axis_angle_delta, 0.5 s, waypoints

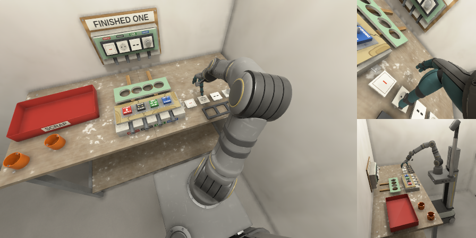R 505 -161 118, 0 0 -100, 100 0 0, 81, tips 13 -11 103, 20 89 104, 6 89 105. Base. Camera 7 134 642, 54 -19 -82, -34 -94 0

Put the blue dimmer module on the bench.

position: 1.6 17.4 -0.6; rotation: 0.54 -0.80 0.27 0.2; thumb: 0.0 0.0 0.0; index: 0.0 0.0 0.0; middle: 0.0 0.0 0.0
